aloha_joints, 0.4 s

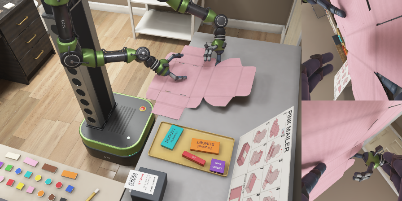R joints -36 -14 93 -46 -42 -16, 488 24 45, 71 61 -35, -40 76 52, 103, tips 0 -56 147, 12 64 146, -12 64 146. L joints 6 35 31 43 -63 -136, 631 80 56, -11 -95 -29, 46 21 -86, 68, tips 0 44 145, 12 -41 147, -12 -41 147. Torso joints 694. Base. Camera 818 -1085 1096, -29 60 -75, 93 35 -9
[0.105, 0.619, 0.537, 0.755, -1.108, -2.382, 0.54, 0.000, 0.044, 0.145, 0.012, -0.041, 0.147, -0.012, -0.041, 0.147, -0.628, -0.243, 1.619, -0.802, -0.737, -0.277, 0.82, 0.000, -0.056, 0.147, 0.012, 0.064, 0.146, -0.012, 0.064, 0.146, 0.694, 0.000, 0.000, 0.000]

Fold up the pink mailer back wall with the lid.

[0.162, 0.337, 1.032, 0.912, -1.173, -2.478, 0.60, 0.000, 0.046, 0.146, 0.012, -0.049, 0.147, -0.012, -0.049, 0.147, -0.609, -0.235, 1.589, -0.747, -0.702, -0.300, 1.00, 0.000, -0.081, 0.140, 0.012, 0.064, 0.146, -0.012, 0.064, 0.146, 0.693, 0.000, 0.000, 0.000]
